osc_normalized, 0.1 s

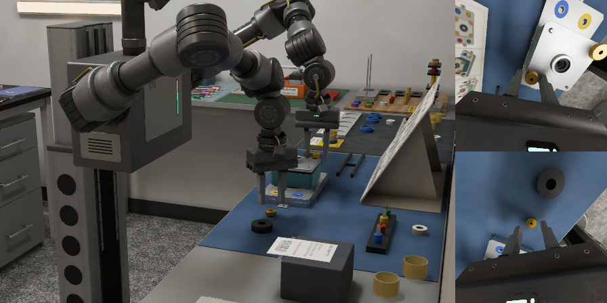R 478 -133 48, 0 0 -100, -75 -66 -1, 39. L 524 102 97, 0 0 -100, -99 -16 0, 34. Base. Camera 908 -1486 566, -36 89 -28, 93 37 0

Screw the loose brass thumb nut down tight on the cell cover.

[0.000, 0.000, 0.000, 0.000, 0.000, 0.000, 0.30, 0.001, 0.001, -0.003, 0.000, 0.001, 0.349, 0.37, 0.000, 0.000, 0.000]
